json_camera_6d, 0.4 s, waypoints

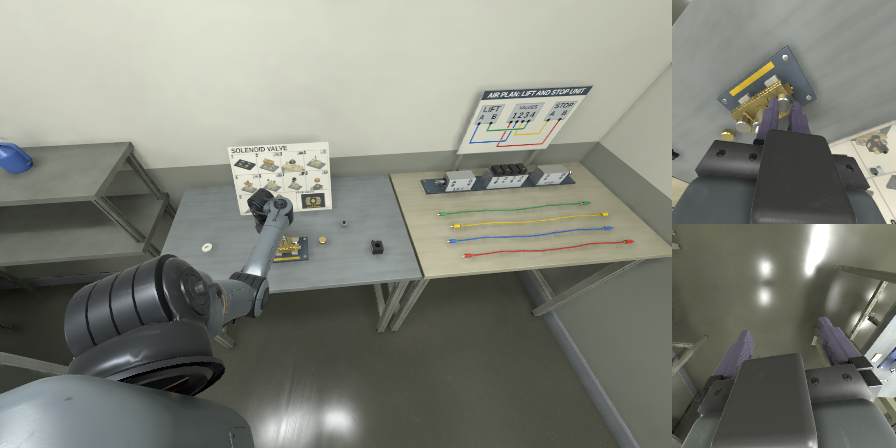R 341 727 237, 0 62 78, 41 72 -57, 94. L -241 58 988, 0 62 78, -78 -49 38, 19. Base. Head 66 52. Camera 899, 0 -62 -78
{"right": {"position": [0.341, 0.727, 0.237], "rotation": [0.913, -0.319, 0.252, 0.407, 0.717, -0.566], "gripper": 0.094}, "left": {"position": [-0.241, 0.058, 0.988], "rotation": [-0.620, 0.615, -0.488, -0.785, -0.488, 0.382], "gripper": 0.019}, "base": [0.000, 0.000, 0.000], "head": [1.151, 0.902]}

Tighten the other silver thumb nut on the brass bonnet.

{"right": {"position": [0.341, 0.727, 0.237], "rotation": [0.913, -0.319, 0.252, 0.407, 0.717, -0.566], "gripper": 0.094}, "left": {"position": [-0.240, 0.062, 0.994], "rotation": [-0.760, 0.509, -0.405, -0.650, -0.598, 0.469], "gripper": 0.019}, "base": [0.000, 0.000, 0.000], "head": [1.151, 0.902]}
